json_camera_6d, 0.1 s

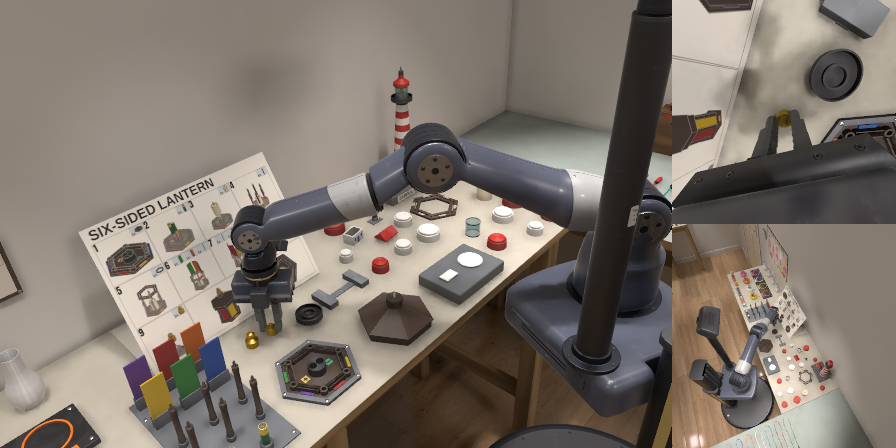R -130 200 1142, 9 85 52, 99 -3 -11, 20. Base. Camera 772, -8 -85 -52
{"arm": {"position": [-0.130, 0.200, 1.142], "rotation": [0.077, -0.524, 0.848, 0.993, -0.034, -0.110], "gripper": 0.020}, "base": [0.000, 0.000, 0.000]}

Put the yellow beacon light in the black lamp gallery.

{"arm": {"position": [-0.130, 0.195, 1.139], "rotation": [0.076, -0.524, 0.848, 0.993, -0.035, -0.111], "gripper": 0.012}, "base": [0.000, 0.000, 0.000]}
